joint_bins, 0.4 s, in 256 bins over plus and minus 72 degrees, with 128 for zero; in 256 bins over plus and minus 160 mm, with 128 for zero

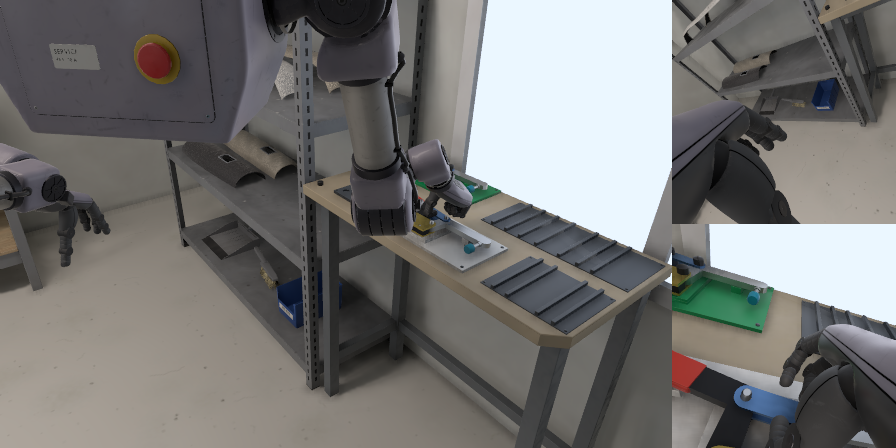R joints 13 7 69 -18 -52 72, 565 -385 30, 23 19 -95, 53 -85 -4, 17, tips 15 24 109, 23 68 110, 5 44 72, -11 40 65, -27 38 58. L joints -59 14 139 -2 -44 16, 180 300 116, 0 0 -100, -100 0 0, 96, tips 15 12 123, 26 -105 124, 5 -106 125, -16 -106 122, -40 -102 103. Torso joints 629. Base. Camera -571 -305 628, 86 14 -49, 16 -99 0

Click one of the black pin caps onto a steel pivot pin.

127 129 144 132 114 123 40 128 128 128 128 128 128 128 128 128 128 128 128 128 128 128 128 128 128 128 128 128 255 128 128 128 128 128 128 128 128 128 128 128 128 128 128 128 128 128 128 128
